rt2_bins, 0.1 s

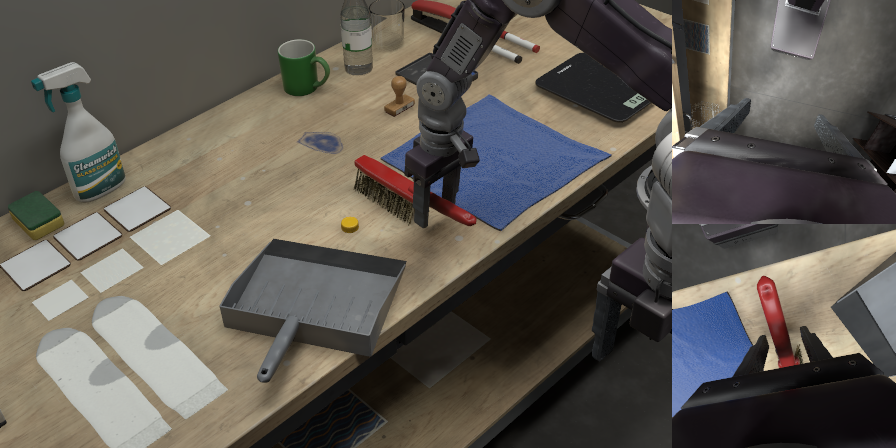R 141 -587 44, 1 -7 -100, 100 0 1, 55. L 406 -30 310, 0 0 -100, 0 100 0, 110. Camera 993 229 1045, -46 -60 -65, -75 66 -7

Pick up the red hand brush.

0 128 128 128 128 128 128 219 128 128 128 128 128 128 0
